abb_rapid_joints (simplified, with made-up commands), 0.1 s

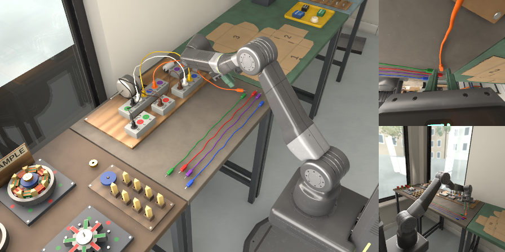R joints 10 55 54 -23 104 -36, 570 -238 863, -57 -28 -77, 45 -89 0, 19. Torso joints 305. Base. Camera -49 845 1839, 44 -55 -71, -80 -60 -3
MoveAbsJ [10.2,54.8,53.5,-23.0,104.0,-35.8], v10, fine, tool0;
g_MoveTo 18.9;
Set_torso [304.7];
Set_base [0.0,0.0,0.0];

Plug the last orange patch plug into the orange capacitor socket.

MoveAbsJ [10.2,55.4,57.2,-26.0,103.3,-35.4], v150, fine, tool0;
